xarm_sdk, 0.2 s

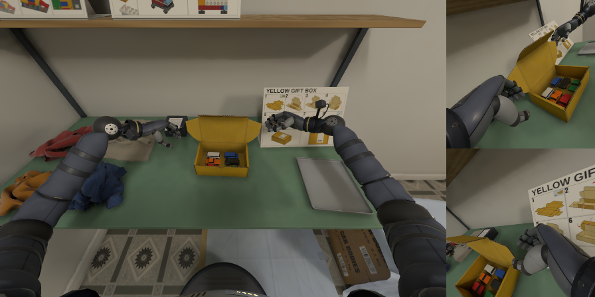R 654 -202 178, -4 88 -47, 100 6 3, 29, tips 15 25 124, 21 69 125, 4 69 126, -12 70 122, -27 72 109. L 580 200 160, 10 -41 -90, -79 51 -32, 30, tips 16 -24 125, 22 -69 125, 3 -69 126, -12 -70 122, -27 -72 109. Base. Head 0 46. Camera 131 0 576, 70 0 -72, 0 -100 0
right.set_servo_cartesian([654.1, -202.2, 178.4, 176.2, -61.7, 96.9])
right.set_gripper_position(259)
right.move_thumb(14.6, 24.8, 124.1)
right.move_index(21.0, 69.0, 124.9)
right.move_middle(4.0, 69.1, 125.8)
right.move_ring(-12.4, 69.6, 121.9)
right.move_little(-27.1, 72.2, 109.2)
left.set_servo_cartesian([579.5, 200.5, 159.9, -160.3, -16.0, -128.5])
left.set_gripper_position(268)
left.move_thumb(15.5, -23.9, 124.7)
left.move_index(21.5, -69.1, 125.2)
left.move_middle(3.5, -69.1, 125.8)
left.move_ring(-12.4, -70.0, 121.6)
left.move_little(-27.3, -71.9, 109.1)
base.move(0.0, 0.0, 0.0)
head.move(0.1, 45.8)

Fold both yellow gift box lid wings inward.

right.set_servo_cartesian([654.3, -202.4, 178.3, 176.3, -61.7, 96.8])
right.set_gripper_position(261)
right.move_thumb(14.8, 24.5, 124.2)
right.move_index(21.0, 68.4, 124.6)
right.move_middle(4.2, 69.0, 125.0)
right.move_ring(-12.4, 69.6, 122.0)
right.move_little(-27.1, 72.0, 109.2)
left.set_servo_cartesian([599.2, 205.3, 165.2, -161.4, -29.4, -123.7])
left.set_gripper_position(271)
left.move_thumb(15.6, -23.6, 124.6)
left.move_index(21.5, -69.0, 125.2)
left.move_middle(3.5, -69.2, 125.8)
left.move_ring(-12.4, -70.1, 121.6)
left.move_little(-27.1, -71.9, 109.1)
base.move(-0.1, 0.0, 0.0)
